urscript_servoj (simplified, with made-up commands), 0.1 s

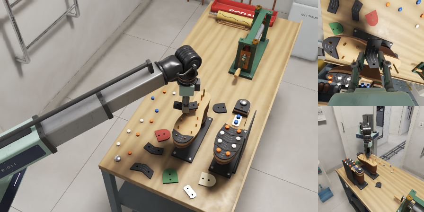R joints -35 101 180 180 0 -100 30, 711 468 217, 1 1 -100, -8 100 1, 36. Torso joints 623. Base. Camera 740 -410 1210, -10 65 -75, 99 13 -1
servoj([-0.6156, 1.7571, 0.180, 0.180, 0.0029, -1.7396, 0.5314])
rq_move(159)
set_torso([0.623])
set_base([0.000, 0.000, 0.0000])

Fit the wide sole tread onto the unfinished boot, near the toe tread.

servoj([-0.5575, 1.7576, 0.174, 0.174, 0.0047, -1.7504, 0.7878])
rq_move(184)
set_base([0.000, 0.000, -0.0001])
